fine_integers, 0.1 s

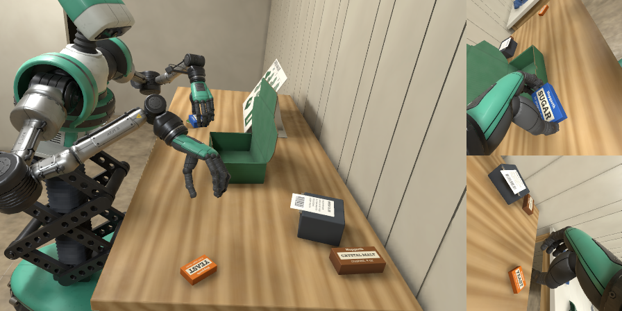R 481 -422 158, 13 -45 -89, 97 -14 21, 45, tips 15 17 124, 21 77 125, 4 77 125, -12 78 122, -28 79 110. L 424 152 117, 3 2 -100, -32 95 1, 75, tips 15 -3 125, 21 -93 125, 4 -93 125, -13 -93 122, -28 -103 103. Base. Camera 489 -1100 589, 6 90 -44, 100 -3 9
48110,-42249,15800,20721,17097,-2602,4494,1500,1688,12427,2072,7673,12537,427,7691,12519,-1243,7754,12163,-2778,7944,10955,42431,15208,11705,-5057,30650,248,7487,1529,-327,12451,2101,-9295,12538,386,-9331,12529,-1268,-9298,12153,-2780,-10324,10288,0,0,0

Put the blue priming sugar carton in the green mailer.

48114,-42266,15863,20722,17096,-2583,4486,1534,1692,12463,2070,7688,12539,449,7663,12557,-1242,7763,12163,-2695,7947,10952,47198,11988,11869,-8739,29741,184,5988,1565,-2504,12345,2094,-8092,12614,398,-8782,12523,-1255,-8923,12166,-2785,-10338,10281,-1,-6,-5
